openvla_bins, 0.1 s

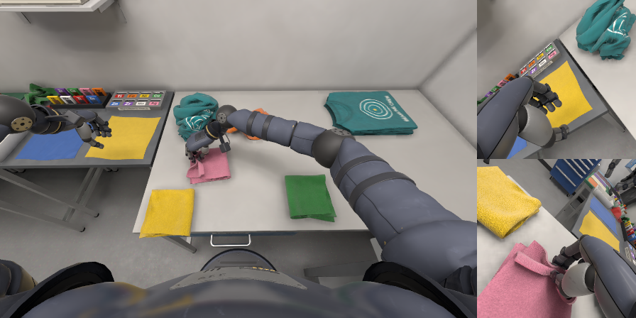R -152 1 678, -9 57 81, -98 8 -17, 0, tips 15 48 120, 21 61 127, 4 60 127, -12 51 122, -27 53 109. L -431 -62 556, 0 56 83, 0 83 -56, 31, tips 15 -24 124, 21 -70 125, 4 -70 125, -12 -71 121, -28 -73 109. Base. Head 0 56. Camera 1427, 0 -56 -83

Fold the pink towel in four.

128 128 129 128 128 128 0 128 128 128 128 128 128 128 128 128 128 128 128 128 128 128 128 128 128 128 128 128 82 128 128 128 128 128 128 128 128 128 128 128 128 128 128 128 128 128 128 128 128
